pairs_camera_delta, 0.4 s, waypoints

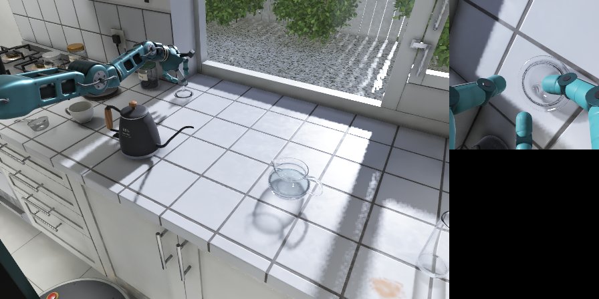R -177 -296 1315, 29 45 85, -49 83 -27, 43, tips 0 -30 152, 26 15 152, -26 15 152. Camera 641, 0 -80 -60

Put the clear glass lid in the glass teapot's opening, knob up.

position x=+0 y=+14 z=+11 rotation rx=+0.6 ry=-0.6 rz=-0.7 grip=-9 thumb thumb_x=+0 thumb_y=+5 thumb_z=+0 index index_x=-4 index_y=-2 index_z=+0 middle middle_x=+4 middle_y=-2 middle_z=+0
